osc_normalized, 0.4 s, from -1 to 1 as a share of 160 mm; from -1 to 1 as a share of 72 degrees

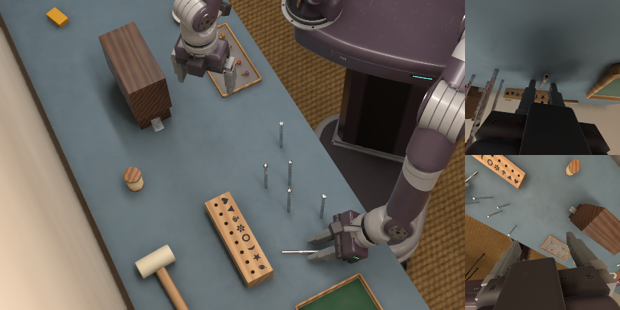R 298 -346 274, 0 0 -100, 0 -100 0, 94. L 490 -53 21, 22 -67 -71, 95 31 0, 28. Camera 1078 35 1546, -44 -19 -88, -31 95 -5

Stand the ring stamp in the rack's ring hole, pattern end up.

[0.000, 0.000, 0.000, 0.000, 0.000, 0.000, -1.00, -0.002, 0.000, -0.002, 0.000, 0.000, 0.000, 0.99]
